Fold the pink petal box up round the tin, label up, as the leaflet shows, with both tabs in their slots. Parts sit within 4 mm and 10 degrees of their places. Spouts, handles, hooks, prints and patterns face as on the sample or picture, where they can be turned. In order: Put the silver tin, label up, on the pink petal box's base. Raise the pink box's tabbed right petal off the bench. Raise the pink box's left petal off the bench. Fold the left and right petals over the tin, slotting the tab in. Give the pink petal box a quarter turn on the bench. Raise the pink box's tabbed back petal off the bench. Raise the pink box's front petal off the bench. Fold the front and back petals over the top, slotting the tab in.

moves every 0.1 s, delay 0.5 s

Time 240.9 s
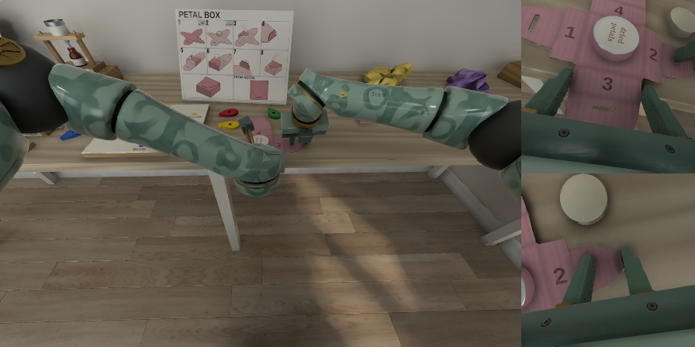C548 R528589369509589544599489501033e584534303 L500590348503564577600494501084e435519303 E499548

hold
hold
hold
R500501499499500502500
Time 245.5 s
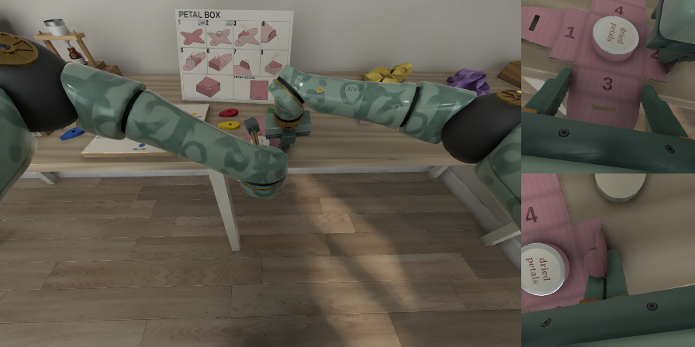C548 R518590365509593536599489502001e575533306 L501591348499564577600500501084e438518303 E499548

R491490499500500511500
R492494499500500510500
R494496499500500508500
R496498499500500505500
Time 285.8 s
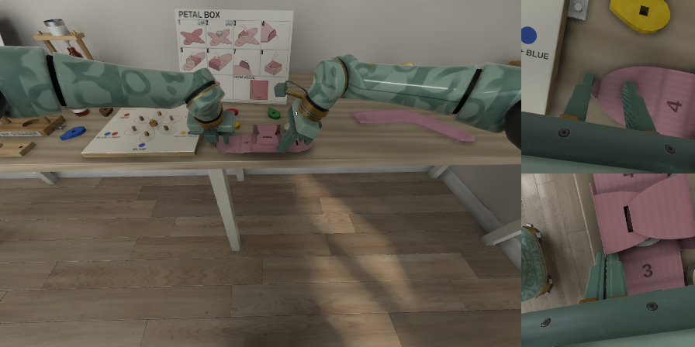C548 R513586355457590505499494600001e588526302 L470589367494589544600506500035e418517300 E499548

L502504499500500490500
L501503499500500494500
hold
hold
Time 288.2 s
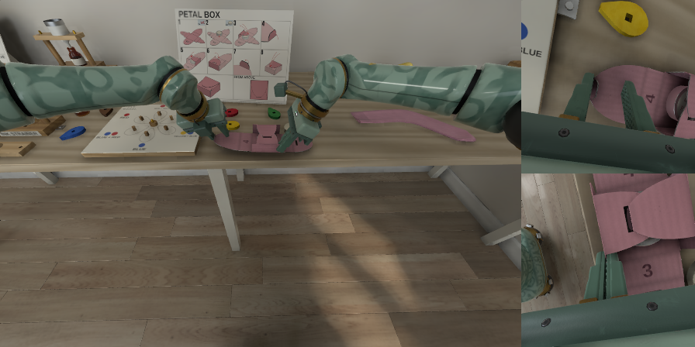C548 R513586355457590505499494600001e588526301 L471582367521587544597476500035e406522296 E499548

R500503499 L520520496495500511500
L515519495496501511500
L509517495497501510500
L506514496497500508500
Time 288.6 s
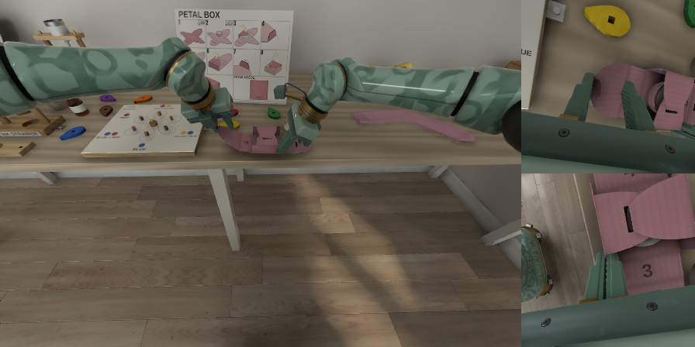C548 R513587355457590505499494600001e588527302 L476577367518588544598480500035e411518297 E499548

L504507498
L501501499500500502500
hold
L500500499500500500500
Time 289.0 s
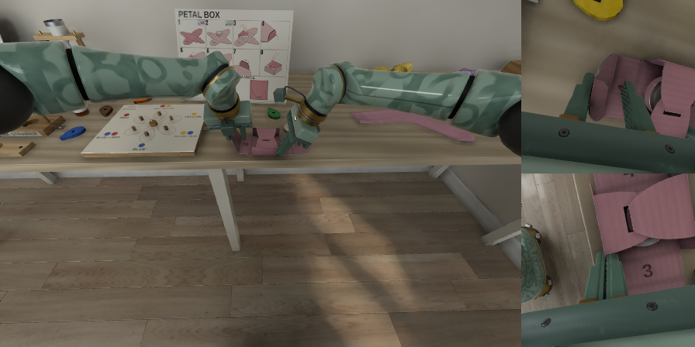C548 R513589355456590505499494600001e588528302 L484586366504592538600496500035e425519302 E499548

L500500500500500500466
L500500500500500500500
hold
hold
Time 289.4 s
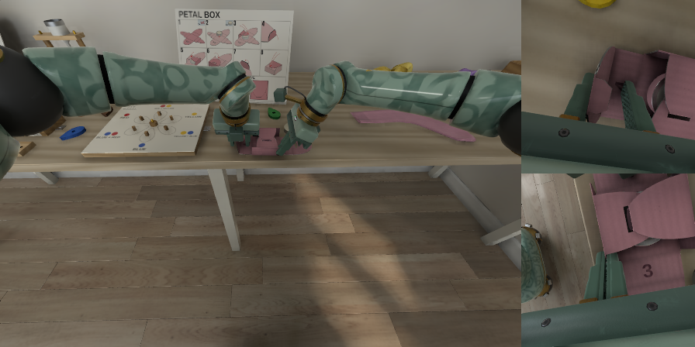C548 R513589355457590505499494600001e588528302 L485589365497593536600503500035e431520303 E499548

hold
hold
hold
L500500499500500504500
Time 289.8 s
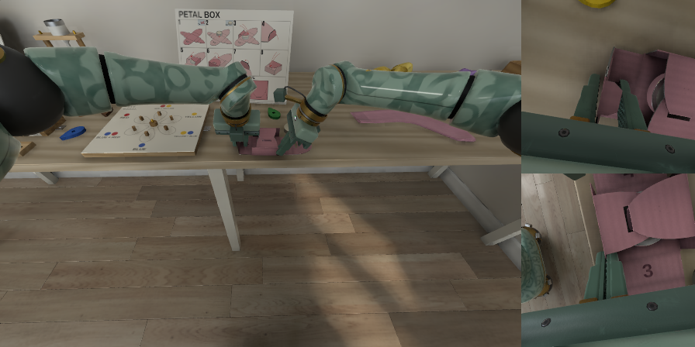C548 R513589355457590505499494600001e588528302 L485589365497593536600504500006e431520303 E499548

L501500499500500507500
L501499499500500504500
L501498500500500499500
L500495500500500492500
L500492500500500486500
L501490500500500482500
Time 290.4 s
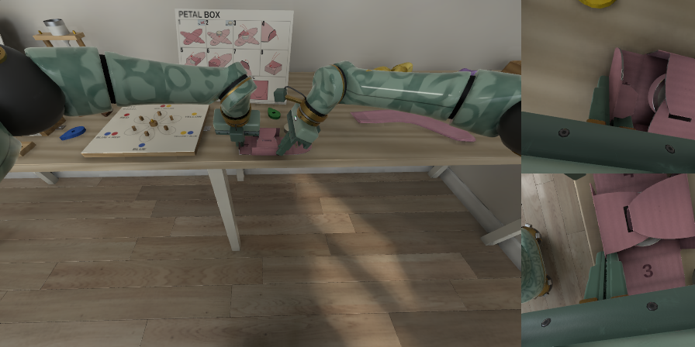C548 R513589355457590505499494600001e588528302 L485590365495593536600506500001e432519303 E499548

L502490499500500481500e469505495
L504491499500499481500e472508495
L505491499500500482500
L505493500500500483500
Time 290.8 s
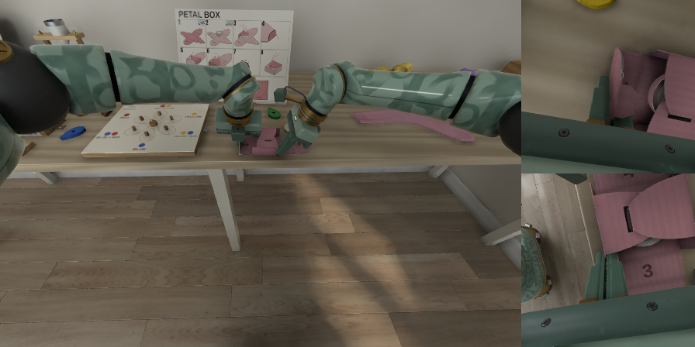C548 R513589355456590505499494600001e588528302 L485589365495593536600505500001e432519303 E499548

L505495500500500485500
L503497500500500487500
L502498500500500490500
L501499500500499494500
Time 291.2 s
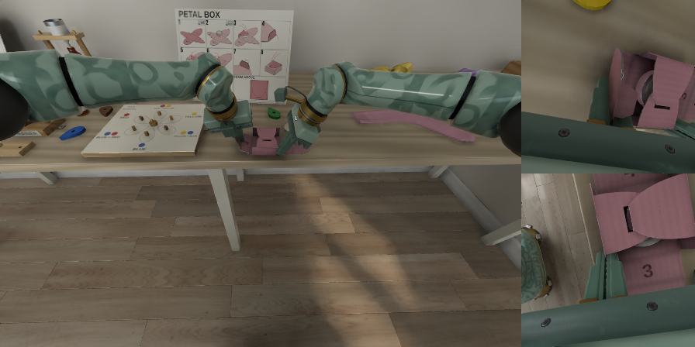C548 R513588355456590505499494600001e588528302 L486585365521591536597478500001e419522301 E499548

hold
hold
L500500500500500499519
L499500500
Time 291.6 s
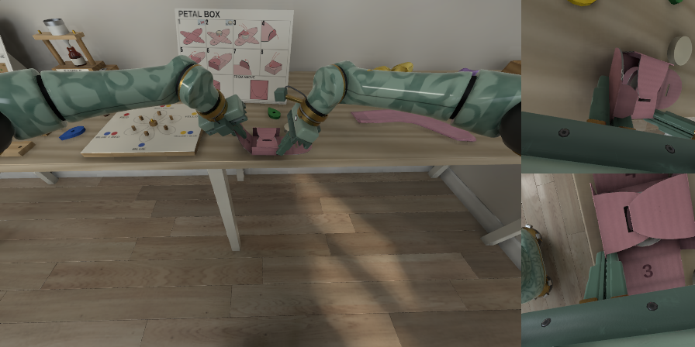C548 R513588355456590505499494600001e588528302 L488582365541584536590456499001e410528299 E499548

L497501499501500498500
L495501496501499498500
L493502493502498498500
L492502490503498499500
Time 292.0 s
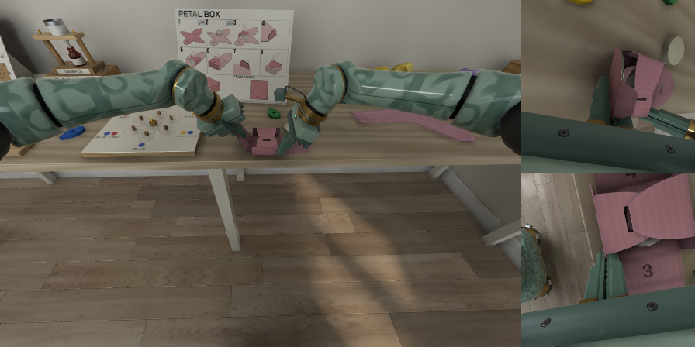C548 R513588355456590505499494600001e588528302 L489582365545582536588452500001e409530298 E499548

L492502487504498499500
L494500485504498498500
L496500482503498498500
L498499480503498499500
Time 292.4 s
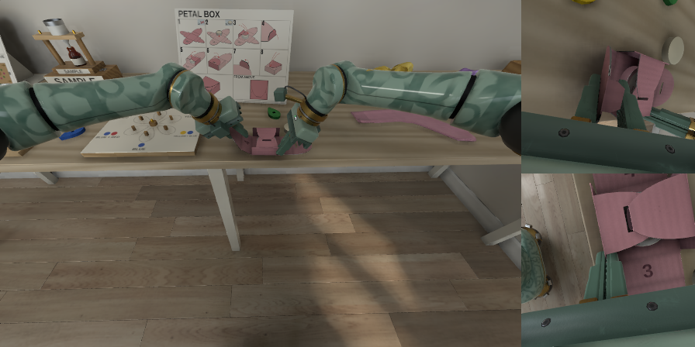C548 R513588355456590505499494600001e588528302 L488583364547580536586449500020e407531297 E499548

L497498480502499501500
L496496482502499503500
L494490485502499508500
L493486489502498511500
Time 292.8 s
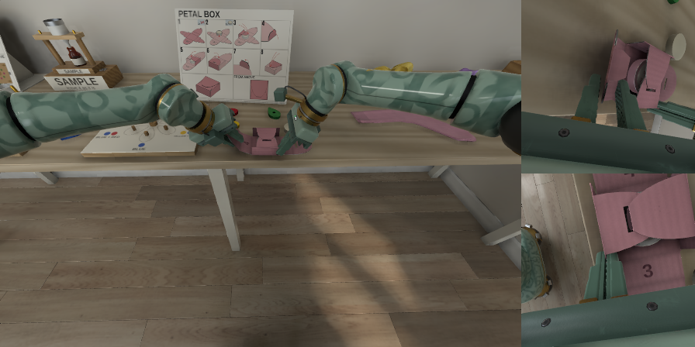C548 R513588355456590505499494600001e588528302 L485583359548577542585447500020e400531294 E499548

L496490494502499508500
hold
L500499499
hold
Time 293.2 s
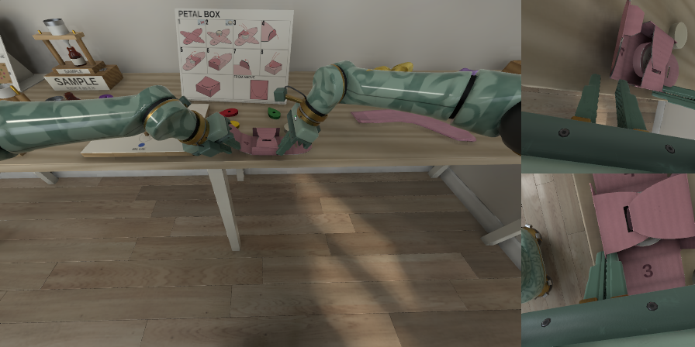C548 R513588355456590505499494600001e588528302 L483583351546576546585448500020e395531290 E499548

R499500500500499500523
L501499500500503501500
L502499500501506502500
R500500499 L504499500503511503500
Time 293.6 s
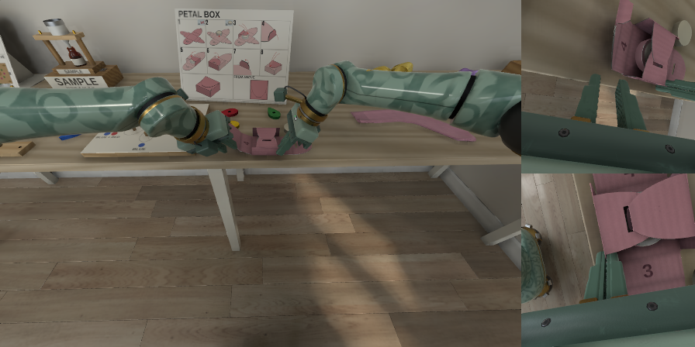C548 R513588355456590505499494600001e588528302 L481579348537579549591458500020e395525290 E499548

R501500499 L505499499504515504500e501496500
R505495499 L505499499504517505500
R510490499500501500500 L506499499504517505500
R514488500500506501500 L506499498503517505500
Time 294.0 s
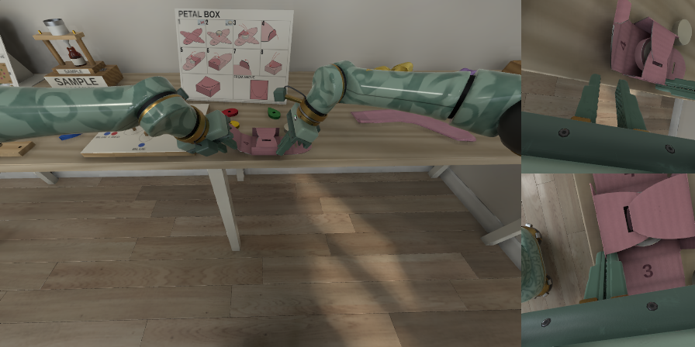C548 R513588355456590504498494600001e588528302 L481579348538579548591458498020e396525290 E499548

R516488502499512502500 L505499498503517505500
R514491504498516502500e513492493 L505499499504518505500
R509496505498518502500 L505499499504518504500
R507499506498519502500 L505500499504518504500
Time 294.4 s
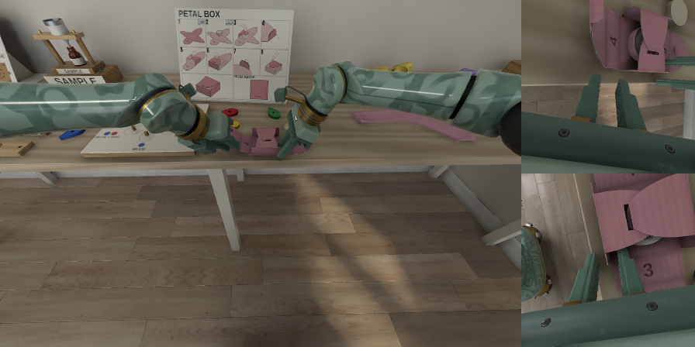C548 R513588355456590504498494600023e589528301 L483579348542579544591464478020e396523290 E499548

R507499506498518502500 L505500498504517505500
R507498505498518502500 L505499498504517505500
R507498505498519503500 L505498498504517505500
R507499505498519503500 L505499499504517505500
